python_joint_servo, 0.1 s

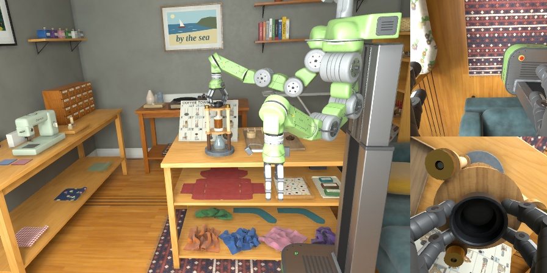R joints 21 38 55 21 117 151 63, 595 -405 313, 0 0 -100, 84 54 0, 50, tips 19 -33 146, 18 33 146, -18 33 146, -18 -33 146. L joints 48 -24 84 59 75 -164 117, 325 475 218, 1 0 -100, 0 -100 0, 126, tips 18 74 147, 18 -74 147, -18 -74 147, -18 74 147. Torso joints 752. Base. Camera 394 1386 685, 15 -94 -31, -99 -14 -5
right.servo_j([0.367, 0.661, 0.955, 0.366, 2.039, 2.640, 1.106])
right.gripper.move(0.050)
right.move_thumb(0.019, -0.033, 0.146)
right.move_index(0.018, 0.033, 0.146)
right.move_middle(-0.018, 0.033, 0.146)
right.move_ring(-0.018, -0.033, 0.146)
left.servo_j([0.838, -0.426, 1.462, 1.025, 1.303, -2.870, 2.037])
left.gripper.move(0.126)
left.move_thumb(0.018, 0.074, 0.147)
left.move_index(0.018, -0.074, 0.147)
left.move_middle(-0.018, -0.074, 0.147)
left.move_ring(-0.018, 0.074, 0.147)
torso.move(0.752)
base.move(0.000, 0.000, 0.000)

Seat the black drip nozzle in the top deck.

right.servo_j([0.367, 0.655, 0.950, 0.365, 2.062, 2.614, 1.127])
right.gripper.move(0.035)
right.move_thumb(0.019, -0.012, 0.139)
right.move_index(0.019, 0.002, 0.135)
right.move_middle(-0.017, 0.003, 0.137)
right.move_ring(-0.017, -0.002, 0.136)
left.servo_j([0.838, -0.427, 1.465, 1.022, 1.303, -2.870, 2.037])
